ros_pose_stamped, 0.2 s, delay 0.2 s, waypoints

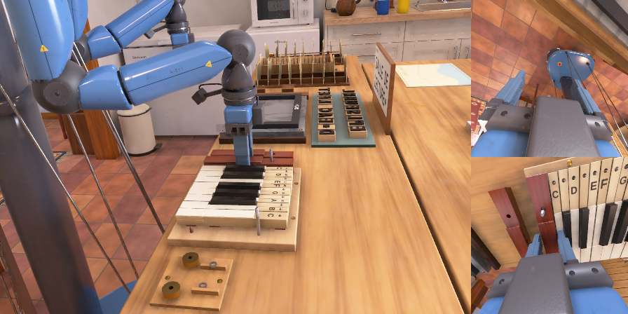R 388 -200 930, 0 0 -100, -35 -94 0, 34. L 300 300 1010, 0 0 -100, 0 -100 0, 94. Base. Camera 267 -950 1294, 12 89 -43, 98 -17 -9
right_pose: {position: {x: 0.3882, y: -0.2001, z: 0.9300}, orientation: {x: 0.984, y: -0.176, z: 0.000, w: 0.002}}
right_gripper: {position: 0.0336}
left_pose: {position: {x: 0.3000, y: 0.2998, z: 1.0099}, orientation: {x: 1.000, y: -0.001, z: 0.001, w: 0.001}}
left_gripper: {position: 0.0940}
base: {forward: 0.0000, left: 0.0000, turn_left: 0.000}

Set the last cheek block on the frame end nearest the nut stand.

right_pose: {position: {x: 0.3899, y: -0.1902, z: 0.9600}, orientation: {x: 0.984, y: -0.175, z: 0.001, w: 0.001}}
right_gripper: {position: 0.0416}
left_pose: {position: {x: 0.3004, y: 0.2997, z: 1.0090}, orientation: {x: 1.000, y: 0.000, z: 0.000, w: 0.000}}
base: {forward: -0.0001, left: -0.0004, turn_left: 0.000}
